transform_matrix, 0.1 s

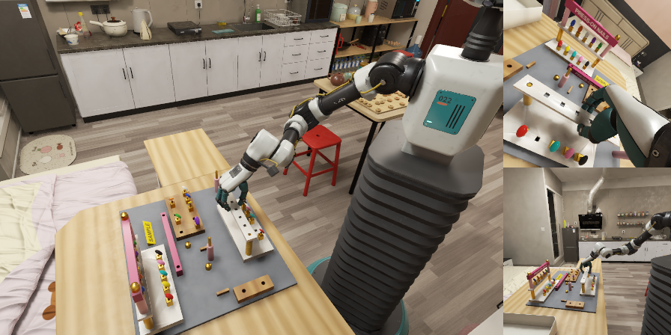R 417 -451 123, 3 4 -100, 85 -53 0, 27, tips 15 25 124, 24 67 125, 7 68 125, -10 42 56, -22 42 51. Base. Camera 949 -52 801, -66 -42 -62, -57 82 5
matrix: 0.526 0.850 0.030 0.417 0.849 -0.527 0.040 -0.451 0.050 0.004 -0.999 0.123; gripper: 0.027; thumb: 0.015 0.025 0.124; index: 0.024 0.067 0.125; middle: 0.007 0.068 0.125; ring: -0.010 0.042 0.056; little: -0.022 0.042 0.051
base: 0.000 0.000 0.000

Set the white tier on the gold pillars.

matrix: 0.527 0.850 0.030 0.418 0.849 -0.527 0.041 -0.451 0.051 0.004 -0.999 0.117; gripper: 0.012; thumb: 0.016 0.040 0.121; index: 0.023 0.060 0.123; middle: 0.006 0.061 0.122; ring: -0.010 0.042 0.057; little: -0.021 0.042 0.051
